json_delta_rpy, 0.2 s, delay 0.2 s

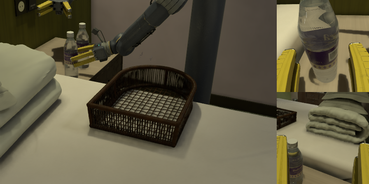R 638 -315 199, 49 87 -7, 87 -49 2, 110. L 591 -179 21, 80 -49 -34, -52 -85 0, 87. Camera 1139 1347 686, -45 -77 -46, -87 48 5

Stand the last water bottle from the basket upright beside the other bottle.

{"right": {"position": {"x": 0.0, "y": -0.1, "z": 0.0}}, "left": {"position": {"x": -27.1, "y": 16.7, "z": 17.3}, "grip": 0.78}}
